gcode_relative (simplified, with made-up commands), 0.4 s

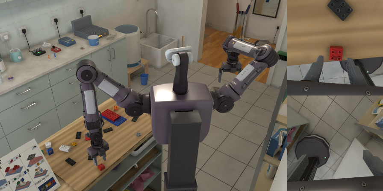R 422 -380 335, 0 0 -100, 0 -100 0, 110. L 34 434 72, 0 0 -100, 60 -80 0, 46. Base. Camera -1078 221 1270, 82 -3 -56, -5 -100 -2

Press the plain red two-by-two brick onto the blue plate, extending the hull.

T1 G91 G1 X-0.1 Y-0.3 Z-0.1
T2 G91 G1 X1.3 Y-1.4 Z-20.1 A0.0 B0.1 C0.4 S45.7
